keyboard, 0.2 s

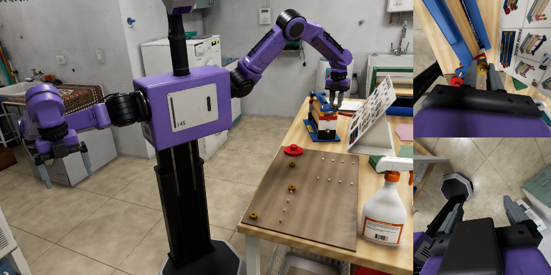R -411 391 671, 0 100 0, -87 0 -49, 94. L 566 471 1289, 0 100 1, 77 0 -64, 24. Base. Camera 661, -4 42 91, 100 9 0

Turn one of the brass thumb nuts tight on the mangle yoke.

L> z15
